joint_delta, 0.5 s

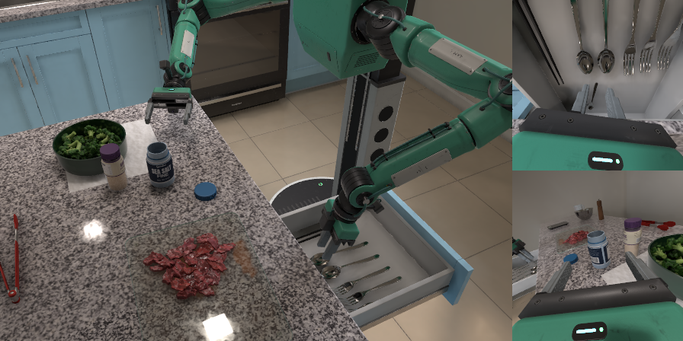R joints 69 33 -90 95 -60 -2 -49, 668 49 247, 46 87 -15, 88 -47 0, 100. L joints 50 95 -82 110 80 -42 4, 434 559 97, 29 -8 -95, 26 97 0, 31. Torso joints 692. Camera 914 1174 994, -33 -69 -64, -90 43 0

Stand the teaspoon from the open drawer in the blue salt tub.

R500500501500500500500500 L452470442453443774513500
